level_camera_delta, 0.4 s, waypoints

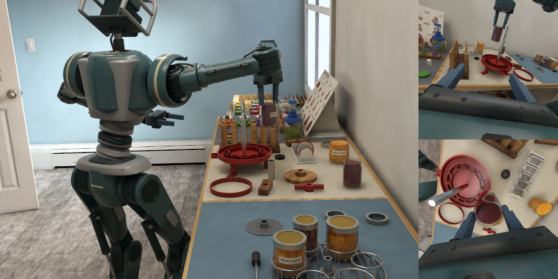R 212 426 1949, 0 100 0, 84 0 55, 59. L -171 528 2126, 94 9 -33, -33 -1 -94, 98. Base. Camera 699, -1 28 96, 100 5 0

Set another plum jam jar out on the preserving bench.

R500498499500500500490 L500499499501499500500 B545524510
